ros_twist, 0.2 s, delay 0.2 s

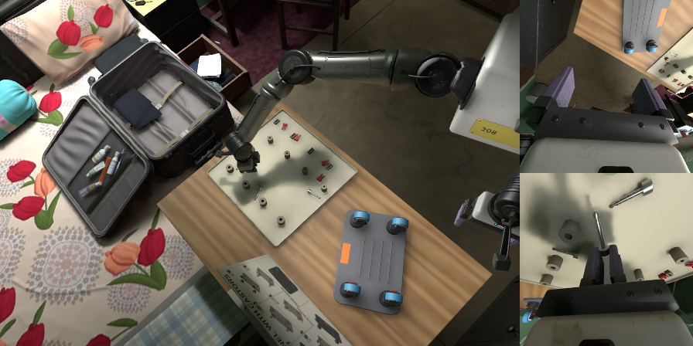R 316 -717 64, -4 8 -100, -88 -47 0, 13. L 369 -18 465, 0 0 -100, 0 -100 0, 94. Base. Camera 753 -222 1299, -31 -33 -89, -48 87 -15

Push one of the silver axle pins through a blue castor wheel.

right_twist: {linear: {x: 0.055, y: 0.257, z: 0.061}, angular: {x: -0.03, y: -0.01, z: -0.99}}
right_gripper: {position: 0.000}
left_twist: {linear: {x: 0.000, y: 0.000, z: 0.000}, angular: {x: 0.00, y: 0.00, z: 0.00}}
left_gripper: {position: 0.094}
cmd_vel: {linear: {x: 0.000, y: 0.000}, angular: {z: 0.00}}
